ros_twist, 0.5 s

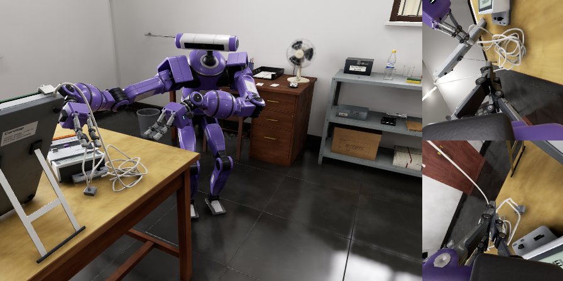R 753 -608 930, 76 35 -55, -27 -60 -76, 0. L 701 -379 920, 53 -77 -35, -20 28 -94, 0. Camera 1815 -474 1376, -88 26 -40, 28 96 1

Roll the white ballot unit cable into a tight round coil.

right_twist: {linear: {x: -0.004, y: 0.007, z: 0.048}, angular: {x: -0.28, y: 0.05, z: 0.21}}
right_gripper: {position: 0.000}
left_twist: {linear: {x: 0.000, y: 0.000, z: 0.000}, angular: {x: 0.00, y: 0.00, z: 0.00}}
left_gripper: {position: 0.000}
